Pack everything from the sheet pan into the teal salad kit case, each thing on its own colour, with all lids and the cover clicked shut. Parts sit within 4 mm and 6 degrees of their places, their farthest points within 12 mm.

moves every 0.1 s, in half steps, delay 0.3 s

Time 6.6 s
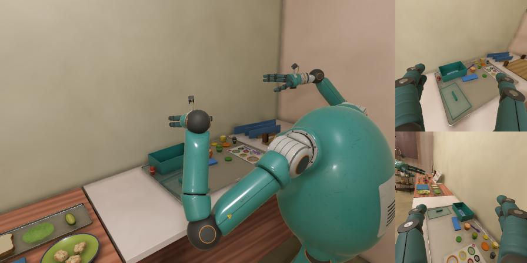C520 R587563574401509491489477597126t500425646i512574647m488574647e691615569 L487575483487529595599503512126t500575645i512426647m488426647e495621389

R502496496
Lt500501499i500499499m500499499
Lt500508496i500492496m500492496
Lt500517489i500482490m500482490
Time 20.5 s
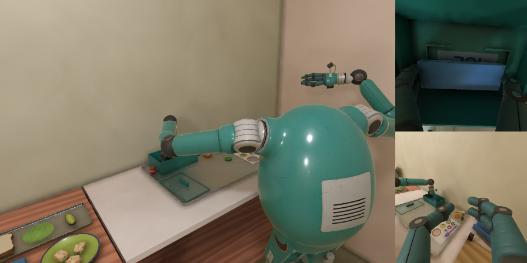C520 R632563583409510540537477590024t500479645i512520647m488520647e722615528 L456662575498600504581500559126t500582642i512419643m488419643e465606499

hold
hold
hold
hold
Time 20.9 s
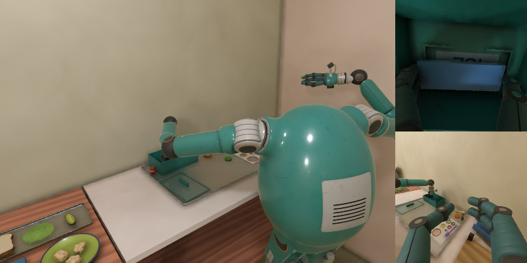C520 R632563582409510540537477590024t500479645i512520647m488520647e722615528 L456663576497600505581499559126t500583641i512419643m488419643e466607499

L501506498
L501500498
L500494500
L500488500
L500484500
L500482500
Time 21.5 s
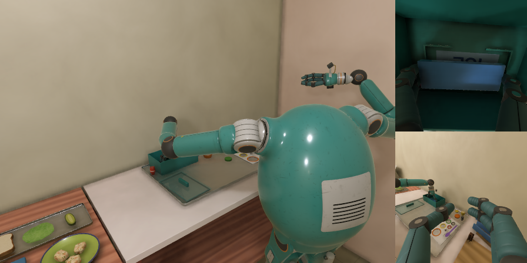C520 R632563583409510540537477590024t500479645i512520647m488520647e722615528 L456663575498600504581499559126t500582641i512419643m488419643e466607499

hold
L500496500
hold
hold
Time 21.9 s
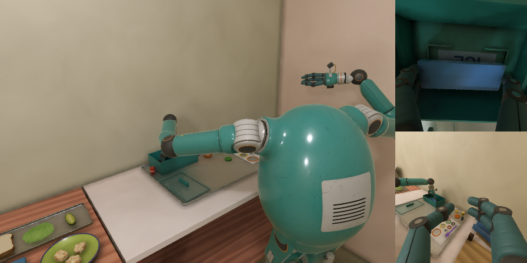C520 R632563582409510540537477590024t500479645i512520647m488520647e722615528 L456660575498600504581499559126t500582641i512419643m488419643e465606499

L503504499499502497500
L504508497
L503510499499500497500
L500510500
L500512500
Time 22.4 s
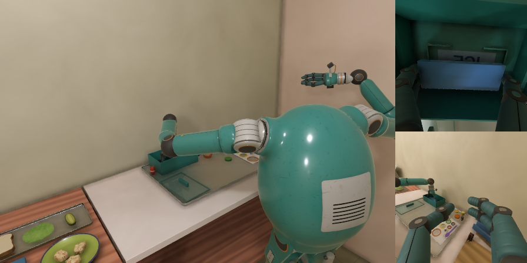C520 R632563583409510540537477590024t500479645i512520647m488520647e722615528 L456660575499600504581499558126t500582641i512419643m488419643e465606499

L501512498
L501512498
L500512500t500483506i500514505m500515505
L500512500
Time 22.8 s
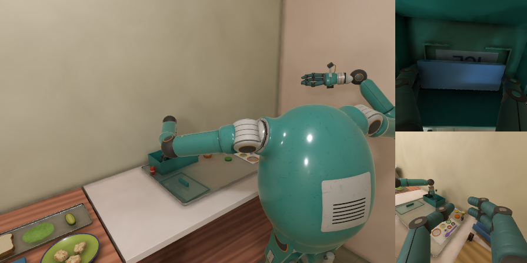C520 R632563583409510540537477590024t500479645i512520647m488520647e722615528 L456662575499600504581498558126t500582641i512419643m488419643e466607499

hold
hold
hold
L500498500
L499488502498502499500
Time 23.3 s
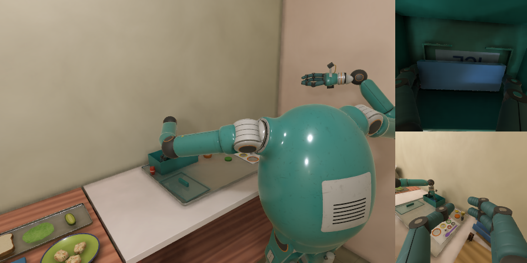C520 R632563582409510540537477590024t500479645i512520647m488520647e722615528 L456663575499600504581499558126t500583641i512420643m488419642e466607499

L497480514
L494476524
L494490529
L494502524
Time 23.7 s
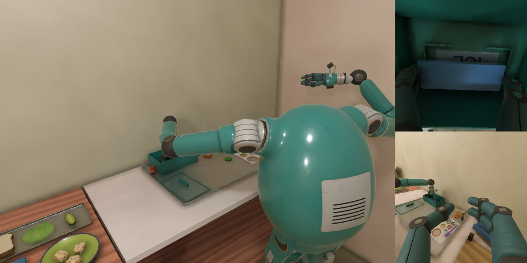C520 R632563583409510540537477590024t500479645i512520647m488520647e722615528 L456662576499600503582499558126t500583641i512420643m488420643e466607500

L497504514
L497500505502500501500
hold
hold
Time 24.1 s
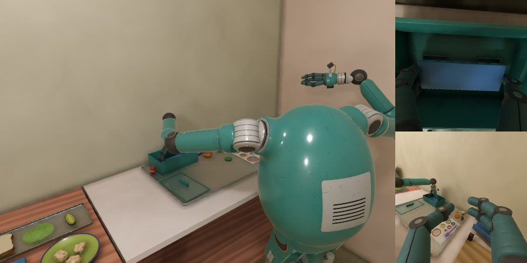C520 R632563583409510540537477590024t500479645i512520647m488520647e722615528 L455660581499600503582499558126t500583641i512420643m488420643e468605506

L501506498
L501510498
L501514498
L500514500
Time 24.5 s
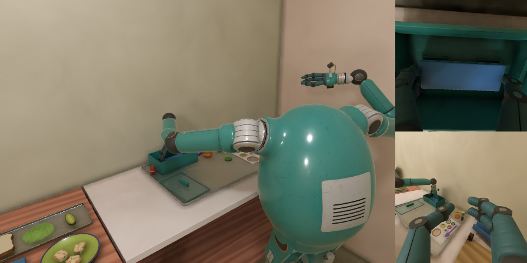C520 R632563582409510540537477590024t500479645i512520647m488520647e722615528 L454660581499600503582499558126t500583641i512420643m488420643e469605506

L500514500
L500510500
L500506500
hold
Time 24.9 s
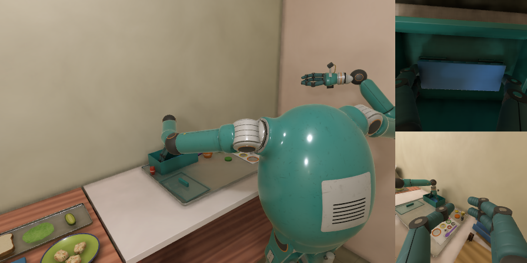C520 R632563583409510540537477590024t500479645i512520647m488520647e722615528 L455663581499600503582499558126t500583641i512420643m488420643e469606506

L500502500500502500500
L500502500
hold
Lt500488505i500510504m500511504
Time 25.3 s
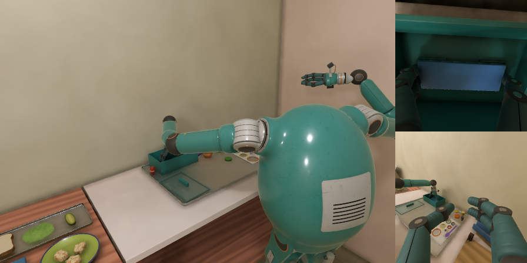C520 R632563583409510540537477590024t500479645i512520647m488520647e722615528 L454664581498600503582500558126t500583641i512420643m488420642e469607506

Lt500496502i500503502m500504502
Lt500501500i500499500m500499500
Lt500502499i500498499m500498499
Li500498498m500498498
Lt500501499
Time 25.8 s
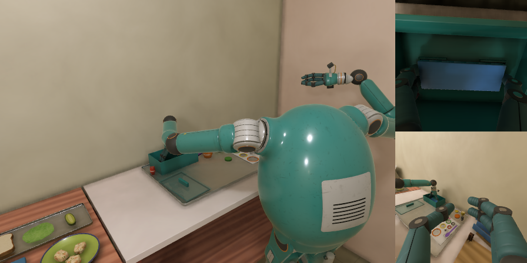C520 R632563583409510540537477590024t500479645i512520647m488520647e722615528 L455664581498600503582500557126t500583641i512420643m488420642e469607506

hold
L500500500m500499500
hold
L500498500
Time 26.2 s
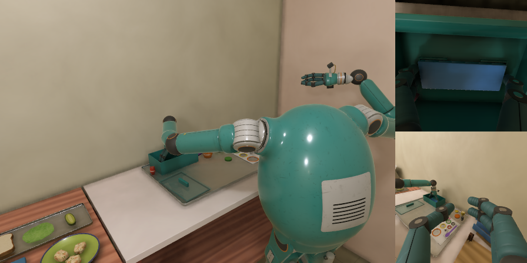C520 R632563583409510540537477590024t500479645i512520647m488520647e722615528 L454664581499600503582499557126t500586639i512417641m488417641e469607506

L500494500
L500486500i500499500
L500480500m500499500
L500472500
L500468500t500495503i500504502m500504502
L500468500505500503500t500487507i500512506m500513506
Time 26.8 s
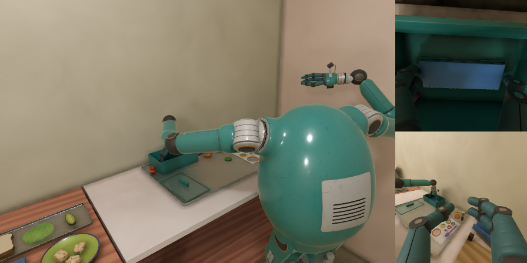C520 R632563583409510540537477590024t500479645i512520647m488520647e722615528 L454663581499600503582499557126t500586639i512417641m488416641e469606506

L500472500512500508500i500512506m500514506
L501476498513500509500t500490504i500510504
L501476498513498509500t500493501i500509501m500509501
L501476498513498509500t500495500i500513500m500513500
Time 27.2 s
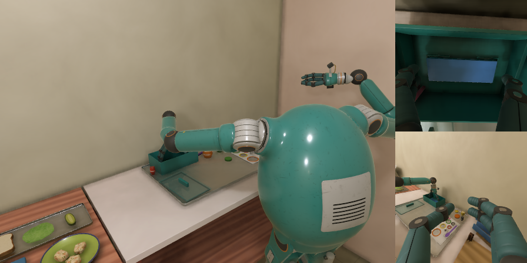C520 R632563583409510540537477590024t500479645i512520647m488520647e722615528 L454656581498600505582499557126t500582642i512419642m488420643e467603505

L501474498513500509500t500497500i500512500m500512500
L501474498513500509500t500494500i500513500m500512500
L500476500513500509500t500490500i500513500m500512500
L501476498513500509500t500490500i500513500m500512500
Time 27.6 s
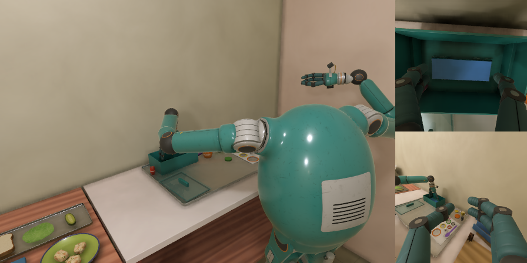C520 R632563583409510540537477590024t500479645i512520647m488520647e722615528 L454651581490598515582499557119t500570646i512434646m488434647e464602498

L501476498513500509500t500491500i500513500m500512500e493498478
L501478498512500508500t500492499i500513500m500512500
L500482500510500507500t500492499i500513500m500512500
L500486500506500505500t500491500i500512500m500512500
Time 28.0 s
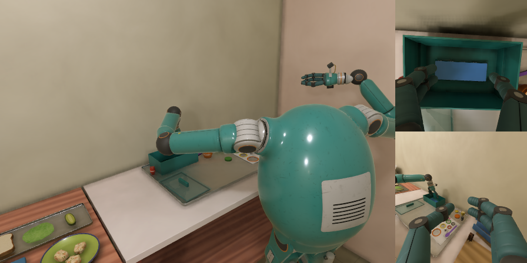C520 R632563583409510540537477590024t500479645i512520647m488520647e722615528 L454645581483595525582499557094t500561646i512450646m488449647e461600492

L500488500506500505500t500490500i500512500m500512500
L500492500t500489500i500512500m500512500
L501496498502500501500t500490500i500511500m500512500
L500498500502500501500t500488500i500505500m500505500
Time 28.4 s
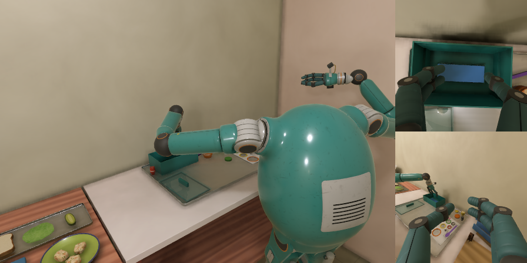C520 R632563583409510540537477590024t500479645i512520647m488520647e722615528 L454641581478592532582500557071t500551645i512464646m488463647e460599489

Lt500488500i500504500m500505500
L500500500t500488500m500502500
Li500500501m500501500
Lt500497499i500504499m500504499
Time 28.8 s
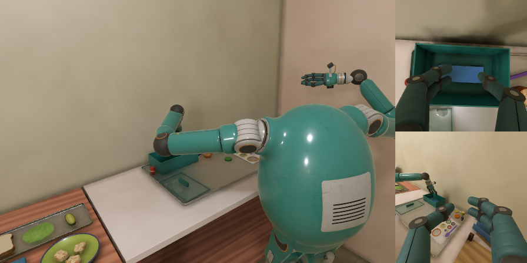C520 R632563583409510540537477590024t500479645i512520647m488520647e722615528 L454640581476591534582500557046t500538645i512476646m488476647e460599488

Lt500496500i500501500m500501500 B500500502
Lt500495499i500504499m500504499 B500500507
Lt500499500i500499500m500499500 B500500516
Lt500498500i500501500m500501500 B500500526
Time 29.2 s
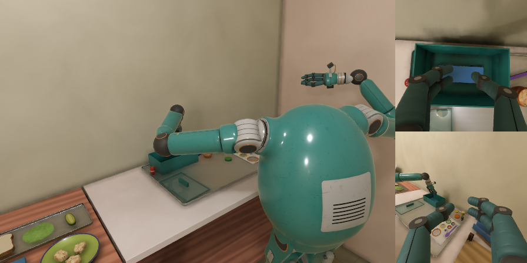C520 R632563583409510540537477590024t500479645i512520647m488520647e722615528 L454640581476591534582500557033t500527645i512478647m488478647e460599488

Li500498501m500498501 B501500536
B501500545
B501500552
Li500499500 B501500559
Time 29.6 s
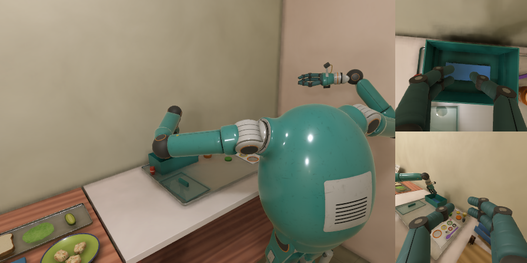C520 R627563584407510536533477592024t500479645i512520647m488520647e720615533 L450640574475591533579500561028t500524645i512480646m488479646e459599482

B501500566
B501500571
B501499575
B501499577
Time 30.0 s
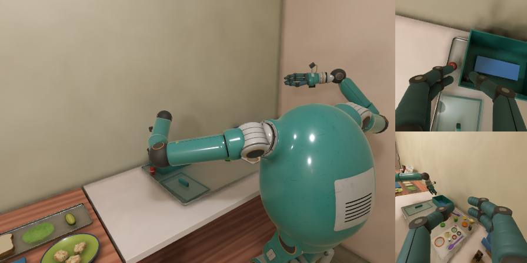C520 R610563588403510521518477596024t500479645i512520647m488520647e709615552 L436640551470591529569500573028t500523645i512478647m488478647e460599461

B501500579
B501500580
B501500580
B501500578
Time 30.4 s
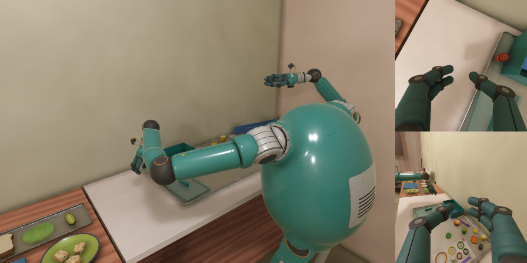C520 R584563589401510498496477597024t500479645i512520647m488520647e689615576 L423640513464591521551500586028t500523645i512478647m488478647e467599431

B501500575
B501500570
B501500565
B501500559
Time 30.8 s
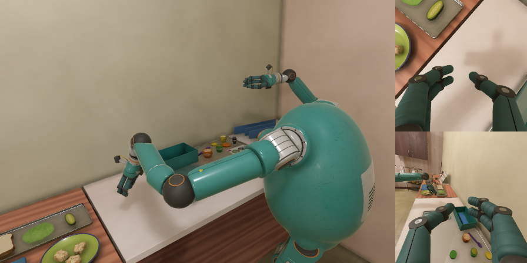C520 R557563583404510474473477593024t500479645i512520647m488520647e662615596 L419640471460591512529500596028t500523645i512478647m488478647e481599401

B501500552
B501500544
B501500535
B500500526
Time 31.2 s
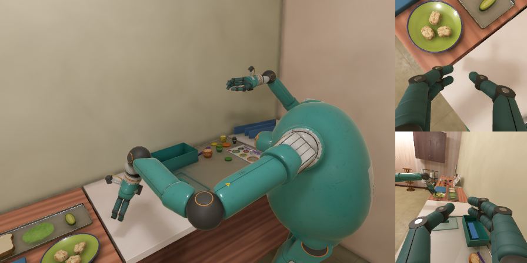C520 R536563573411510455454477586024t500479645i512520647m488520647e636615607 L423640435458591504509500600028t500523645i512478647m488478647e498599380

B500500517
hold
hold
hold
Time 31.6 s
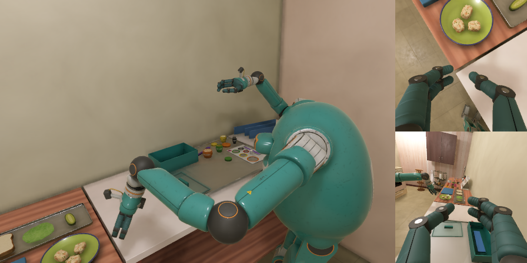C520 R525563566417510446445477580024t500479645i512520647m488520647e621615610 L429640416458591499497500600028t500523645i512478647m488478647e510599370

hold
hold
hold
R499500502
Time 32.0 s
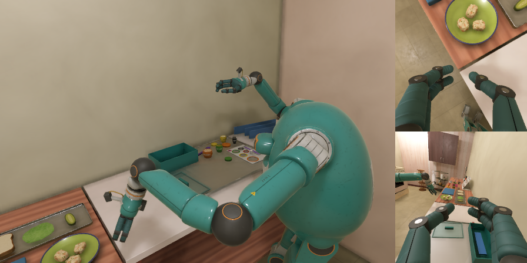C520 R524563565417510445444477580024t500479645i512520647m488520647e619615611 L429640415458591499496500600028t500523645i512478647m488478647e511599369

R495498504503502504500
R488496510505504507500
R483494516508506511500
R477492522511508517500e498502499
R473492527514510521500e500502500
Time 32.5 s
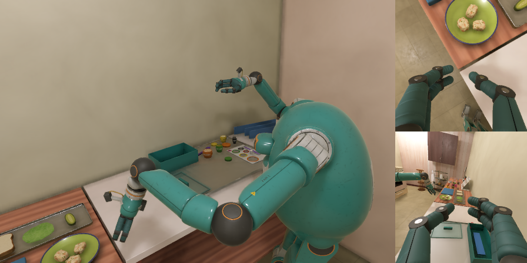C520 R524563565416509446445475580024t500479645i512520647m488520647e619615611 L429640414458591498496500600028t500523645i512478647m488478647e511599369

R469492534518514523500e496504498
R464490540523516525500e494504499
R462488543527518530500e492504498
R459490549534522531500e492506498
